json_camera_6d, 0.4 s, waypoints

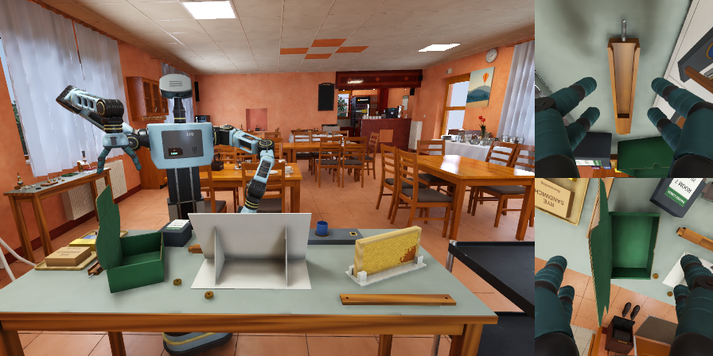R -566 -39 995, 2 97 24, 92 -11 37, 112, tips 19 -66 131, 19 66 131, -19 66 131, -19 -66 131. L -114 247 1134, -32 92 23, -1 24 -97, 55, tips 19 36 131, 19 -35 131, -19 -35 131, -19 35 131. Base. Camera 590, -2 -97 -24
{"right": {"position": [-0.566, -0.039, 0.995], "rotation": [-0.383, -0.216, 0.898, 0.924, -0.108, 0.368], "gripper": 0.112, "thumb": [0.019, -0.066, 0.131], "index": [0.019, 0.066, 0.131], "middle": [-0.019, 0.066, 0.131], "ring": [-0.019, -0.066, 0.131]}, "left": {"position": [-0.114, 0.247, 1.134], "rotation": [0.948, 0.313, 0.066, -0.012, 0.243, -0.970], "gripper": 0.055, "thumb": [0.019, 0.036, 0.131], "index": [0.019, -0.035, 0.131], "middle": [-0.019, -0.035, 0.131], "ring": [-0.019, 0.035, 0.131]}, "base": [0.000, 0.000, 0.000]}

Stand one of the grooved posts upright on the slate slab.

{"right": {"position": [-0.566, -0.039, 0.995], "rotation": [-0.383, -0.215, 0.899, 0.924, -0.108, 0.368], "gripper": 0.112, "thumb": [0.019, -0.066, 0.131], "index": [0.019, 0.066, 0.131], "middle": [-0.019, 0.066, 0.131], "ring": [-0.019, -0.066, 0.131]}, "left": {"position": [-0.112, 0.305, 1.149], "rotation": [0.945, 0.319, 0.074, -0.005, 0.240, -0.971], "gripper": 0.055, "thumb": [0.019, 0.036, 0.131], "index": [0.019, -0.036, 0.131], "middle": [-0.019, -0.036, 0.131], "ring": [-0.019, 0.036, 0.131]}, "base": [0.000, 0.000, 0.000]}
